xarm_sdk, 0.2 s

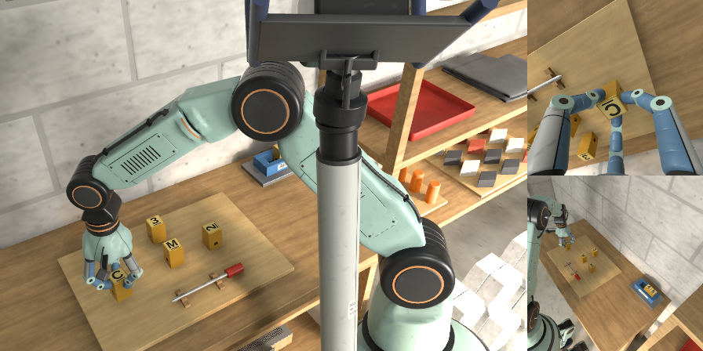R 342 408 87, 0 0 -100, 81 58 0, 29, tips 0 -24 146, 15 9 144, -21 15 146. Base. Camera -377 557 904, 64 -45 -62, -56 -83 3
arm.set_servo_cartesian([342.3, 407.9, 86.8, -179.9, 0.0, 125.7])
arm.set_gripper_position(172)
arm.move_thumb(0.0, -24.4, 146.1)
arm.move_index(14.9, 9.0, 143.9)
arm.move_middle(-20.5, 14.8, 145.9)
base.move(0.0, 0.0, 0.0)

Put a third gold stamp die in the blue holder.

arm.set_servo_cartesian([350.8, 387.4, 126.8, -179.8, 0.0, 125.7])
arm.set_gripper_position(80)
arm.move_thumb(0.0, -5.4, 137.1)
arm.move_index(-2.1, 0.0, 133.9)
arm.move_middle(0.5, -4.2, 131.9)
base.move(-0.1, 0.1, 0.0)
